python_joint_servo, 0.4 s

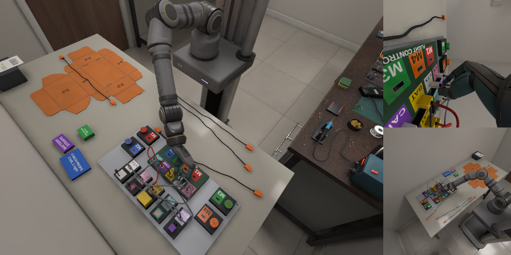R joints 5 66 45 84 -66 -7 -40, 576 345 59, 66 18 -73, -12 98 13, 4, tips 13 27 104, 13 51 105, 5 37 62. Torso joints 578. Base. Camera 748 511 696, -45 -36 -82, -67 74 5
arm.servo_j([0.083, 1.159, 0.785, 1.463, -1.147, -0.117, -0.697])
arm.gripper.move(0.004)
arm.move_thumb(0.013, 0.027, 0.104)
arm.move_index(0.013, 0.051, 0.105)
arm.move_middle(0.005, 0.037, 0.062)
torso.move(0.578)
base.move(0.000, 0.000, 0.000)

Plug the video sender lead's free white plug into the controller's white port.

arm.servo_j([0.087, 1.181, 0.784, 1.455, -1.162, -0.131, -0.703])
arm.gripper.move(0.000)
arm.move_thumb(0.013, 0.034, 0.104)
arm.move_index(0.014, 0.043, 0.105)
